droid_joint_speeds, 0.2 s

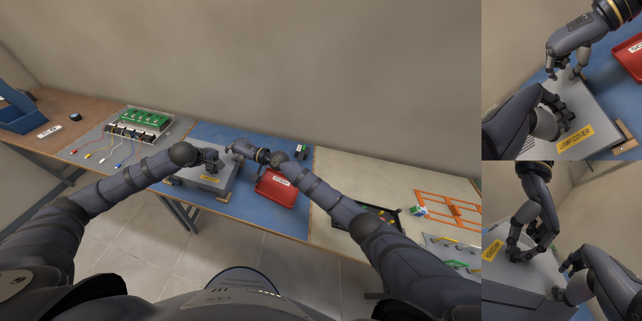R joints 39 20 -56 86 74 -22 -33, 583 83 114, 32 55 -77, 38 67 63, 15, tips 14 26 124, 15 68 126, 6 44 75, -10 40 66, -22 39 59. L joints 41 44 -55 118 33 -76 45, 509 145 106, 0 0 -100, -97 26 0, 7, tips 15 -34 124, 23 -56 125, 6 -55 126, -9 -40 63, -21 -39 57. Torso joints 775. Base. Head 4 50. Camera 126 5 632, 64 5 -77, 7 -100 0

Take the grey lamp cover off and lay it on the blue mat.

[0.00, 0.00, 0.00, 0.00, 0.01, 0.00, -0.01, 0.75, 0.000, 0.000, 0.000, 0.000, 0.000, 0.000, 0.000, 0.000, 0.000, 0.000, 0.000, 0.000, 0.000, 0.000, 0.000, 0.07, -0.01, 0.04, 0.04, 0.07, -0.10, -0.01, 1.00, 0.000, 0.000, 0.000, 0.000, 0.000, 0.000, 0.000, 0.000, 0.000, 0.000, 0.000, -0.006, 0.000, 0.000, 0.000, 0.000, 0.000, 0.000, 0.00, 0.00, 0.00]
